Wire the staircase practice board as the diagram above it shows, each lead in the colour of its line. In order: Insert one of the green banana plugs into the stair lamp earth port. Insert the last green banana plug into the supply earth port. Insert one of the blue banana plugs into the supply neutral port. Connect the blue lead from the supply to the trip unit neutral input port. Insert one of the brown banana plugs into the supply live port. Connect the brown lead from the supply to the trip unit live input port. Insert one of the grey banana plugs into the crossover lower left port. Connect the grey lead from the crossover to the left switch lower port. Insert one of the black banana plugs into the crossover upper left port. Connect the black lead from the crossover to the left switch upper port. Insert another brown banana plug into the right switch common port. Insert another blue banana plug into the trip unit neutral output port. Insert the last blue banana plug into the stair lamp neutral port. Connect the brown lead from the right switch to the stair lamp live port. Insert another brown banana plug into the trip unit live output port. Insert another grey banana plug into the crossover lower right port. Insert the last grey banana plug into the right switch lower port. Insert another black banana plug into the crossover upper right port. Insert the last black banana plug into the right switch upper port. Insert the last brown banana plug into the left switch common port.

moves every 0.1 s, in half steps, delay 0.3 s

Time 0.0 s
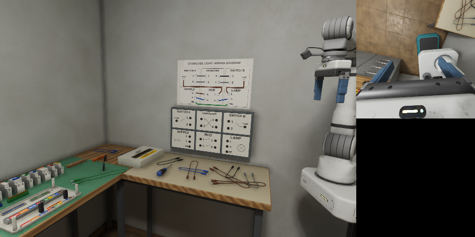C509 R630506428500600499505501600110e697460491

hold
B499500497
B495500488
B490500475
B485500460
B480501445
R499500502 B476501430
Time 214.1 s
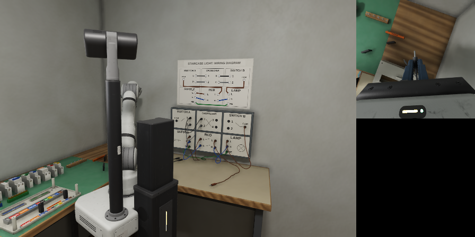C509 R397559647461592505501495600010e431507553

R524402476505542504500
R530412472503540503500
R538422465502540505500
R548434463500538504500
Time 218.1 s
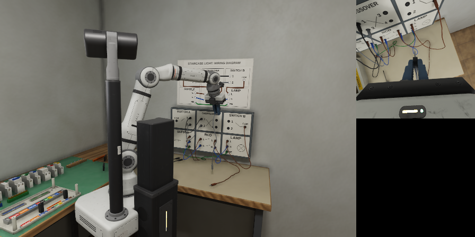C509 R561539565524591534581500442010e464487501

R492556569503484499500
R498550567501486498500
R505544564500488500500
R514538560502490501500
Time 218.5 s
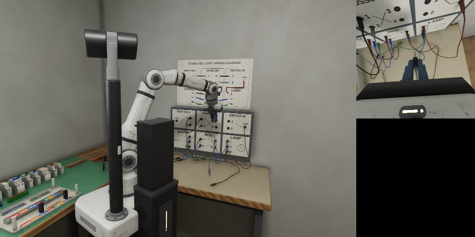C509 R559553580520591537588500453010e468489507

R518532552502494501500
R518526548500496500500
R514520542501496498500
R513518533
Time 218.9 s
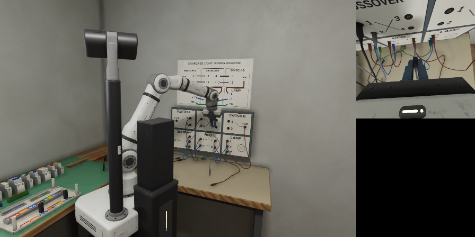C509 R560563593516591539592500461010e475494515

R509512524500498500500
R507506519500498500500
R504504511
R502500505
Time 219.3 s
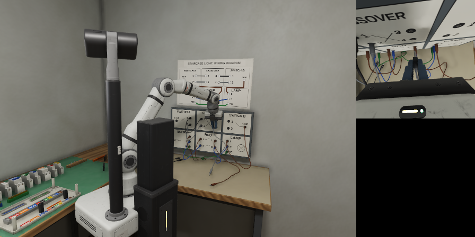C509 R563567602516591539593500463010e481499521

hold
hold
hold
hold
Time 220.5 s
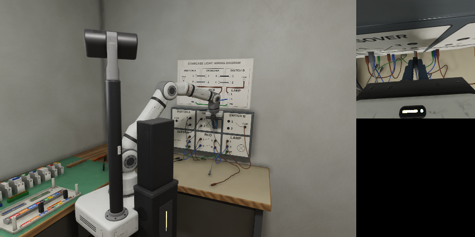C509 R565568607515592536593500463010e485503526

R509500519500500500500
R509498519
R510498520
R509498519
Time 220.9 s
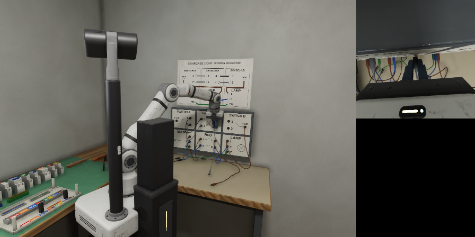C509 R566568611514592536593500464010e487506529

R508498517
hold
hold
R504498506
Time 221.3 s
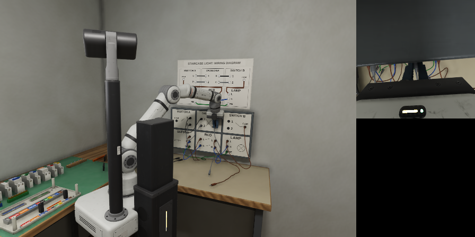C509 R567568612513593534593500464010e489508531

R501498498506500496513
R499498497
hold
hold
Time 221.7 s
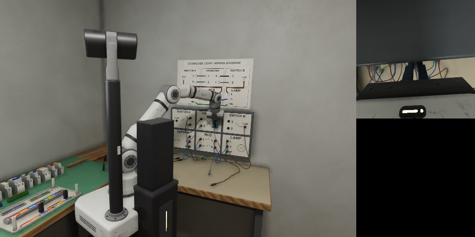C509 R567568612513593535593500464010e489508531

R501498498500500500509
R498492495
R495482487
R487468467495500502500
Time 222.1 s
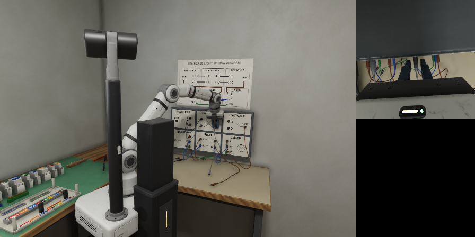C509 R567568612514592536593500464027e488507530

R478456443487502505500
R464450415481502509500
R456450396475500511500
R456454391473500512500
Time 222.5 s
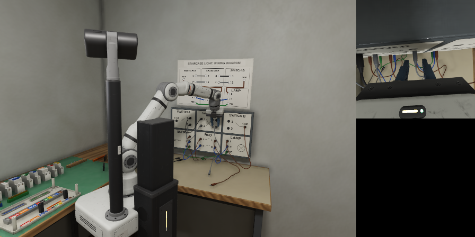C509 R565563606513593534593500464031e486504528

R461462403473500512500
R471474429479500508500
R483484457487500505500
R492492479
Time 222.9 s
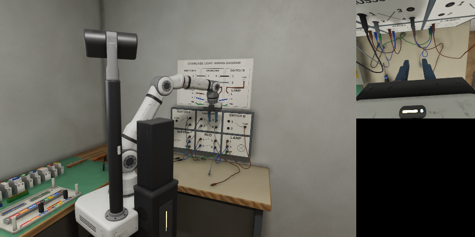C509 R556553585507598517593500463031e479497519

hold
hold
hold
hold
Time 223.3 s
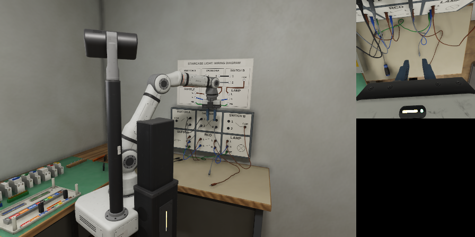C509 R553550576504600509593500463031e476494516

R499508497501508503500
R502518492504520506500
R503536484508536512500
R501550478510552520500
R502562472512564526500
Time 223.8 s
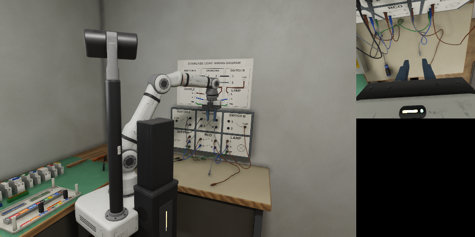C509 R553551576503600509591501459031e476495516

R504570469513572530500
R504574467508576535500
R504574467507576536500
R504572469504574539500
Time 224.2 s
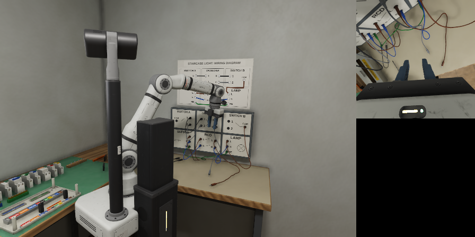C509 R554563571492598518565519427031e478495513

R502570468501572540500
R504572467498570543500
R504572467496570547500
R504572467493568549500
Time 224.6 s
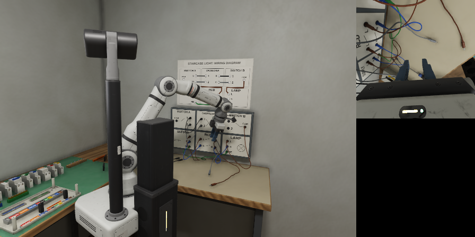C509 R555579563478593531508533406031e485497509

R504570467490566550500
R504570469489562552500
R504570467486560553500
R504570467483560556500
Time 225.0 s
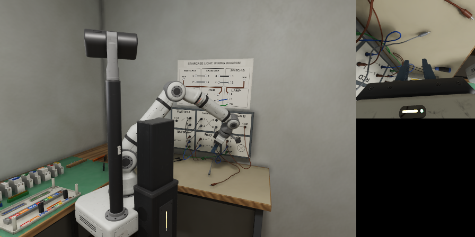C509 R556595556465584542449521417031e496503507

R505570469482556558500
R503566475484548554500
R499560484484542548500
R493546501486530535500
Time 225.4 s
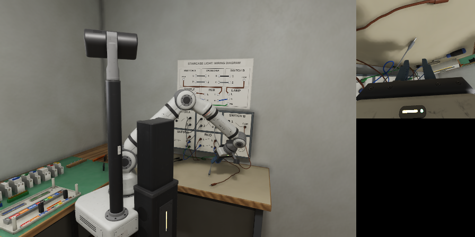C509 R557610549454572552416483449031e508513503

R489534515490518522500
R489520519495508511500
R491510515
hold
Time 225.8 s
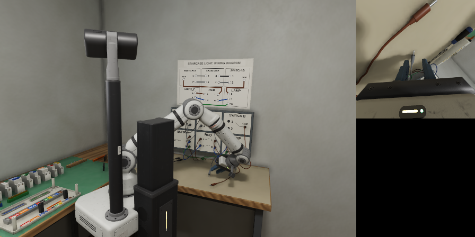C509 R557622547447562558416451476031e518524501

hold
hold
R499498502493502497500
R498494504484504492500
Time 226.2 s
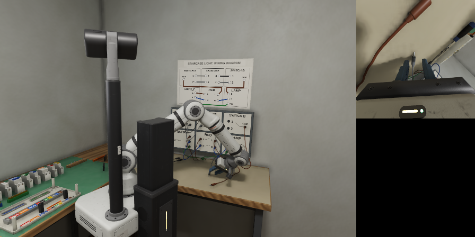C509 R555625550447561559417448478031e519525502

R494488504471506487500
R491486505457508478500
R491482505446514473500
R491478505442516469500
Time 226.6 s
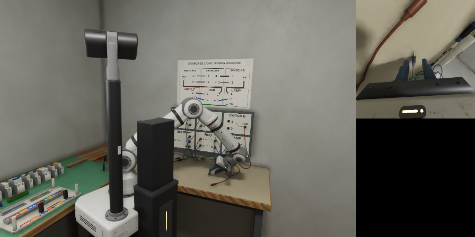C509 R555624550450568554415450485031e517523503

R493482506446516468500
R495492511455516473500
R496506514469512481500
R497516516482506487500
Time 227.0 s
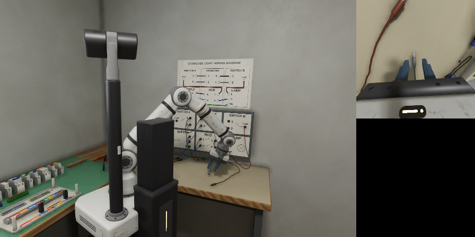C509 R553620551472592526406468511031e503509509

R499520513492502494500
R498516508
R500508504
hold
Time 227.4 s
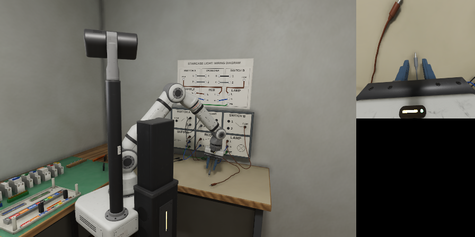C509 R552622554486599508404484523031e495505516

hold
hold
R501504503500502500500
R501510507
R499518511499502502500
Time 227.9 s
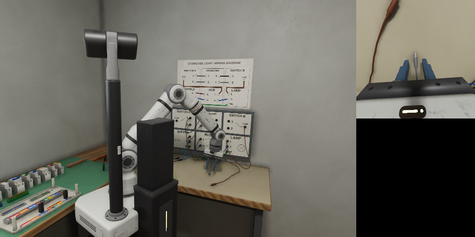C509 R552623555486599508404485523031e496506517

R500522513
R500522515
R499520513
R500516509
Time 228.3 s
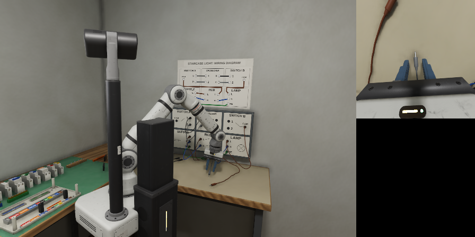C509 R552625556486599508404484524031e497508518

R501512507
hold
hold
R498498499502500501468
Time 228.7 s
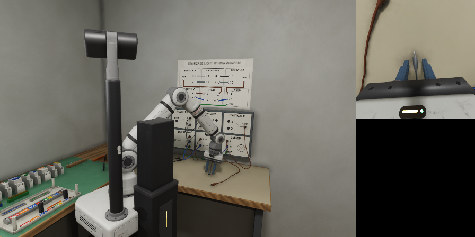C509 R552630559485599508404484524031e499510521

hold
R500500500
hold
hold
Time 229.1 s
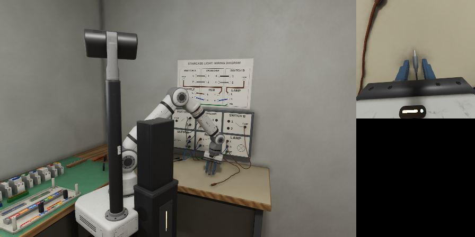C509 R552631559485599508404484524031e499511521

hold
hold
hold
R501492498
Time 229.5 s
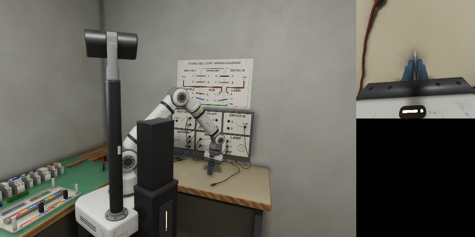C509 R552631559485598509404483524010e500511521

R501482498
R501468498501494498500
R504456500504484495500
R512448508508468493500
R517444515511452490500
R522446524515436487500
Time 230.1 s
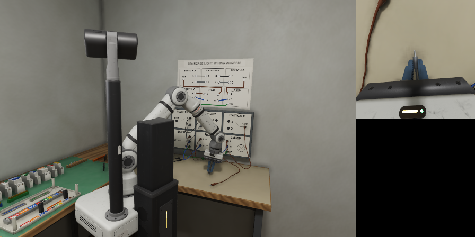C509 R552627559485599509404484522010e498509520

R527448528517426483500
R529452529516422481500
R528450530514422480500
R528448530513422477500
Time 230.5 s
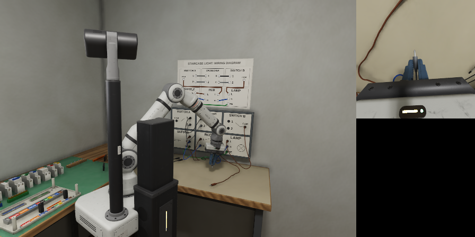C509 R556615562489599513401491487010e494505518

R528450530514420475500
R526450530512420475500
R526450530510422474500
R528450530508422473500
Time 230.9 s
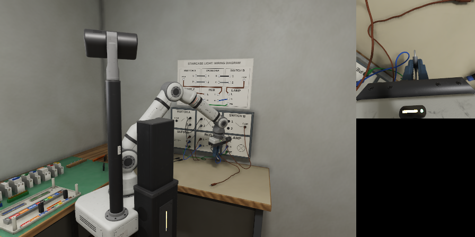C509 R562604569496598519426509434010e492504517

R528450530506422472500
R529450529505424469500
R529450529504424469500
R527450528502424468500
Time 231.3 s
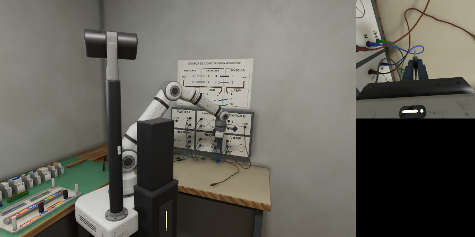C509 R568593575502597526479526406010e491503517

R526450530503424466500
R526450530501424465500
R528450530499428464500
R529458533500436467500
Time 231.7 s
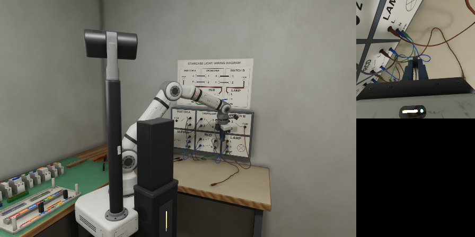C509 R574582582508595531540526412010e491503518

R525468536499448473500
R523482537498464481500
R518494537499480488500
R513500528501492494500
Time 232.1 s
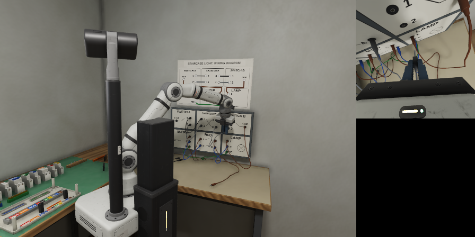C509 R580571588514592538584509447010e492504519

R508502517501498498500
R503502508
hold
hold
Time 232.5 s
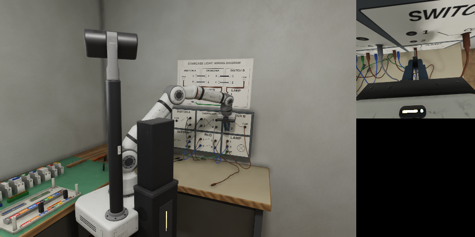C509 R584569596516591539593500463010e495509523

hold
hold
R502500505
R505500509500498500500
R507500514
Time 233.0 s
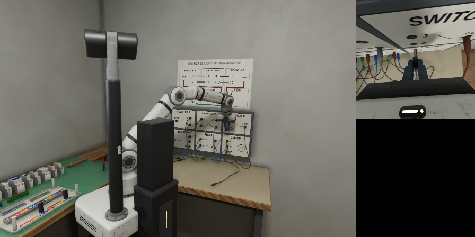C509 R584570597516590540593500463010e496509524

R505498518503498499500
R505500518
R507500519
R507500519
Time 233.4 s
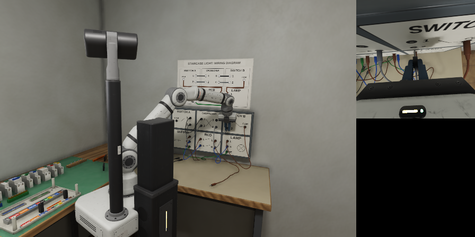C509 R585570599515590540593500464010e497511525

R509500519
R510500522
R511500525
R512500527
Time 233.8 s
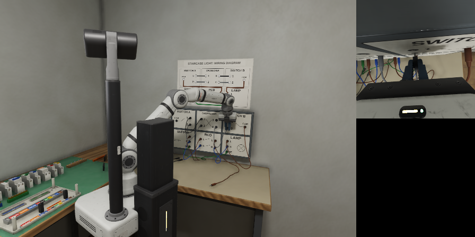C509 R586569602515590540594500465010e499514527

R511502525
R510500522
hold
hold
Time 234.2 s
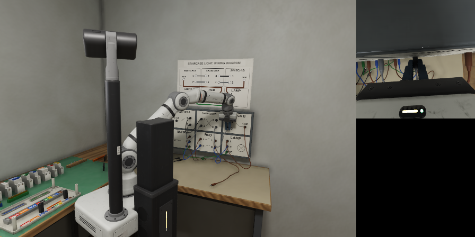C509 R587569604514591539594501465010e501517530

R504502511
R500502500503500497513
R499500497
R499500497503500499500
hold
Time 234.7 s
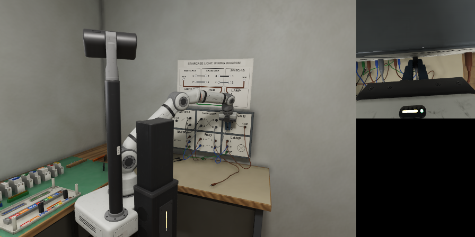C509 R587569604515591539594500465010e501516529

hold
hold
R498492495500500500509
R497480492500502500500
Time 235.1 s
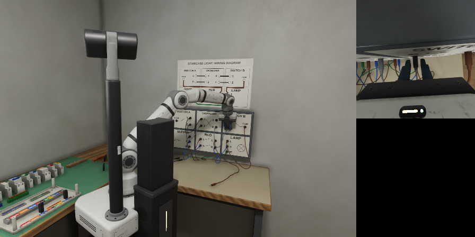C509 R587570604515590541594500465023e500515528

R494458484500506500500
R492436479497512501500
R492412474497520501500
R490396473497528501500
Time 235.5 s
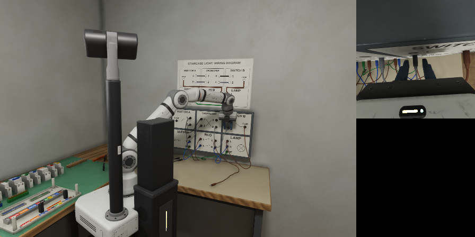C509 R586568603516590541593500464032e499514527

R481394474497532501500
R470402479497530501500
R449426492499526502500
R423454504500520500500
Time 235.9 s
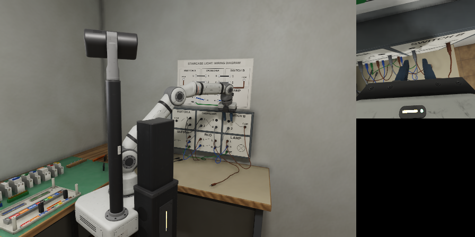C509 R585550597521591537587500451032e495509525

R398476515498514499500
R382490520500510500500
R379500523500508500500
R379500523500508500500
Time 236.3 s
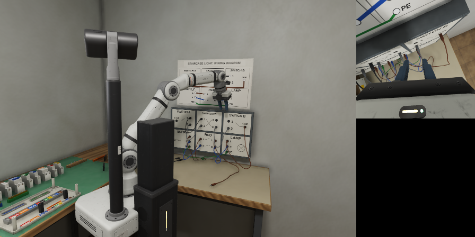C509 R574533595527591531576500435032e485501522

R379500523500508500500
R378500525499508502500
R379500523499508502500
R379500523500508500500
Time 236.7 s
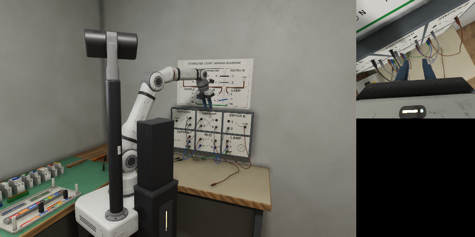C509 R548532600530591529571500429032e466491516

R379500523500508500500
R383504525500508500500
R402520525502506501500
R425542525501504503500
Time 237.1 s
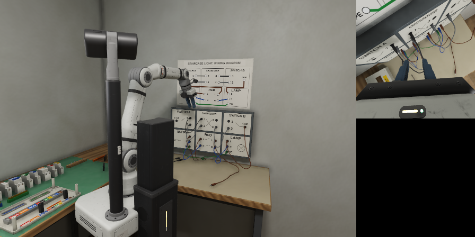C509 R521532605532591527566499425032e452486510

R456570524499504502500
R480596524500504500500
R498612523
R507618523500502500500
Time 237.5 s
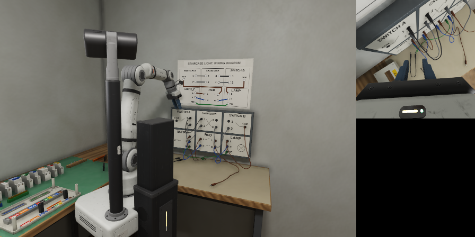C509 R499537610533591526562500421032e446485507

R510620522
R510622522502502501500
R510620522502502501500
R510620522500502500500
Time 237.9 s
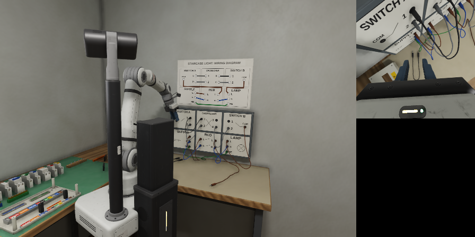C509 R497560615534591525560499420032e448487514

R509622524500502500500
R509620524500502500500
R509614519500502500500
R508606517502502501500
